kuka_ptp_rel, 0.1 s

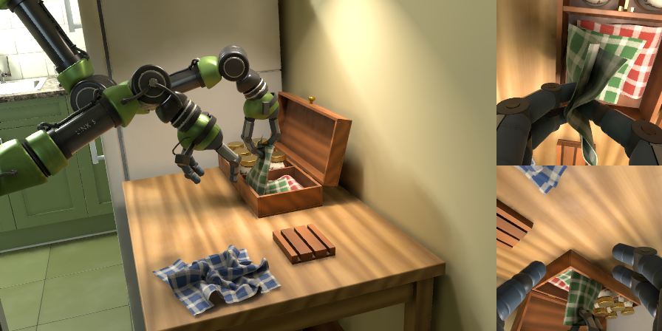R joints -15 -15 128 -20 -71 -118, 457 -119 170, 26 34 -90, -78 62 0, 64, tips 0 -41 145, 12 39 146, -12 40 147. L joints -16 21 86 -8 -72 -163, 621 73 141, -8 -3 -100, 100 -1 -8, 0, tips 0 5 141, 12 -6 144, -12 -6 144. Torso joints 705. Base. Camera 263 -1073 522, 26 91 -33, 95 -29 -7

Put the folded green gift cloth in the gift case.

R: GRIP(64.4)
L: PTP_REL {A1 0.11, A2 1.38, A3 -2.50, A4 0.03, A5 0.40, A6 -0.06}
